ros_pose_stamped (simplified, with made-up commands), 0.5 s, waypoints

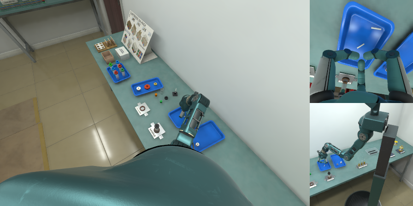R 553 -16 57, -1 0 -100, -75 -66 0, 12, tips 0 -14 137, 12 7 137, -13 7 137. Base. Camera 96 24 816, 51 19 -84, 34 -94 0
pose: {position: {x: 0.5531, y: -0.0158, z: 0.0568}, orientation: {x: 0.911, y: -0.412, z: -0.003, w: 0.001}}
gripper: {position: 0.0122}
thumb: {thumb_x: 0.0000, thumb_y: -0.0144, thumb_z: 0.1368}
index: {index_x: 0.0124, index_y: 0.0071, index_z: 0.1366}
middle: {middle_x: -0.0125, middle_y: 0.0072, middle_z: 0.1366}
base: {forward: 0.0000, left: 0.0000, turn_left: 0.000}

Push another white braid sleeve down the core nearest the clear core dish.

pose: {position: {x: 0.5550, y: -0.0192, z: 0.0438}, orientation: {x: 0.834, y: -0.552, z: 0.002, w: 0.000}}
gripper: {position: 0.0121}
index: {index_x: 0.0122, index_y: 0.0075, index_z: 0.1368}
middle: {middle_x: -0.0126, middle_y: 0.0077, middle_z: 0.1369}
base: {forward: 0.0000, left: 0.0000, turn_left: 0.001}
